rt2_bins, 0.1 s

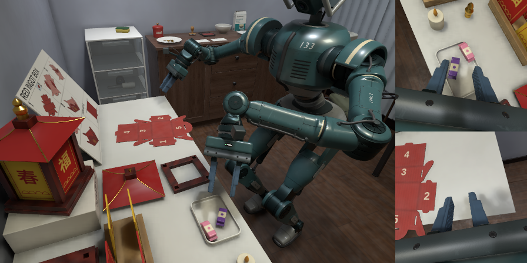R 477 -334 88, 64 -7 -77, -12 -99 -1, 27. L 604 276 88, 46 46 -76, 71 -71 1, 41. Base. Camera 878 605 534, -44 -71 -55, -86 51 2

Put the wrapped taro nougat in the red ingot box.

0 128 128 128 128 128 128 193 129 132 119 128 128 126 184 128 128 128
